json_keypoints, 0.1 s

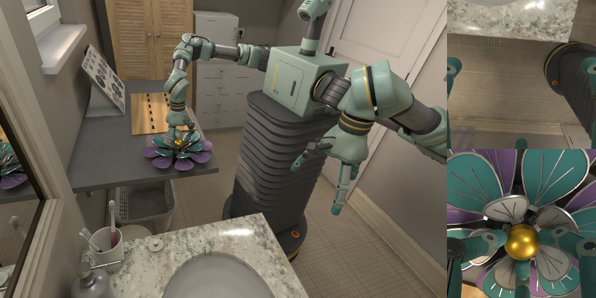R 537 -96 78, 0 -1 -100, 96 -27 0, 38, tips 0 -27 145, 26 15 145, -20 13 145. L 373 478 275, 0 0 -100, 40 -91 0, 142, tips 0 82 147, 71 -41 147, -71 -41 147. Base. Camera 818 707 645, -44 -69 -58, -87 48 9
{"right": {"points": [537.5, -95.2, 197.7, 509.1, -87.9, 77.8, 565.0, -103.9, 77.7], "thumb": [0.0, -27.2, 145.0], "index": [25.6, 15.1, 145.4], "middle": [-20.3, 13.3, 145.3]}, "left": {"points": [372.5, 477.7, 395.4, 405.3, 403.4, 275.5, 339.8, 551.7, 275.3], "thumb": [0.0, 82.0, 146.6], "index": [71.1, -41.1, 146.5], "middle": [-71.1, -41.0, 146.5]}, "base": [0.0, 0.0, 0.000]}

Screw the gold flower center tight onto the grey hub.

{"right": {"points": [536.7, -94.8, 192.6, 514.6, -92.5, 72.6, 557.7, -98.8, 72.5], "thumb": [0.0, -25.6, 144.7], "index": [25.0, 14.0, 145.6], "middle": [-17.6, 11.6, 144.3]}, "left": {"points": [372.7, 477.3, 395.4, 405.5, 403.2, 275.4, 340.0, 551.5, 275.4]}, "base": [-0.2, -0.1, 0.000]}
